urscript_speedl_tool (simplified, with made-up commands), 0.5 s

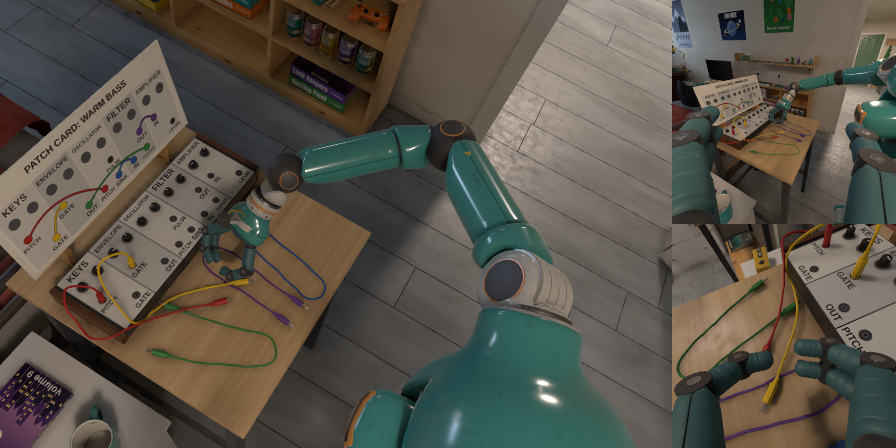R -75 999 452, -49 71 -50, -64 9 76, 19, tips 0 -18 130, 12 17 131, -12 18 130. L -49 721 -17, 5 7 100, 100 2 -5, 126, tips 0 75 145, 12 -74 147, -12 -74 147. Base. Camera 1071, 13 86 49, 99 -15 0

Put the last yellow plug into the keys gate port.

right: speedl(in_tool([-0.068, -0.042, -0.014, -0.39, -1.21, 0.56]), a=5)
right: rq_move(217)
right: set_thumb([0.000, 0.000, 0.000])
right: set_index([0.000, 0.000, 0.000])
right: set_middle([0.000, 0.000, 0.000])
left: speedl(in_tool([0.000, 0.000, 0.000, 0.00, 0.00, 0.00]), a=5)
left: rq_move(0)
left: set_thumb([0.000, 0.000, 0.000])
left: set_index([0.000, 0.000, 0.000])
left: set_middle([0.000, 0.000, 0.000])
set_base([0.000, 0.000, 0.000])
